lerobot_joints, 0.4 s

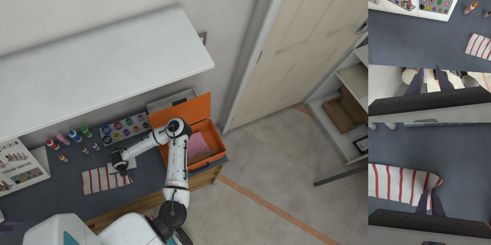R joints 91 47 -117 116 78 -61 97, 392 -182 14, 4 8 -100, -43 -90 -9, 13. L joints 115 56 -114 100 108 -83 37, 456 288 192, -4 -8 -100, -5 -100 8, 40. Torso joints 357. Base. Camera -14 -242 1281, 31 -26 -91, -65 -76 -1
{"right_j1.pos": 91.1, "right_j2.pos": 46.6, "right_j3.pos": -117.0, "right_j4.pos": 115.5, "right_j5.pos": 78.3, "right_j6.pos": -61.1, "right_j7.pos": 96.9, "right_grip.pos": 10, "left_j1.pos": 114.8, "left_j2.pos": 55.9, "left_j3.pos": -114.0, "left_j4.pos": 99.7, "left_j5.pos": 107.9, "left_j6.pos": -83.3, "left_j7.pos": 36.8, "left_grip.pos": 31, "t1.pos": 356.6, "forward.pos": 0.0, "left.pos": 0.0, "turn_left.pos": 0.0}

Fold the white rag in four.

{"right_j1.pos": 93.3, "right_j2.pos": 45.1, "right_j3.pos": -115.5, "right_j4.pos": 115.6, "right_j5.pos": 81.5, "right_j6.pos": -64.9, "right_j7.pos": 97.3, "right_grip.pos": 7, "left_j1.pos": 114.8, "left_j2.pos": 55.9, "left_j3.pos": -114.0, "left_j4.pos": 99.7, "left_j5.pos": 107.9, "left_j6.pos": -83.3, "left_j7.pos": 36.8, "left_grip.pos": 31, "t1.pos": 356.6, "forward.pos": 0.0, "left.pos": 0.0, "turn_left.pos": 0.0}
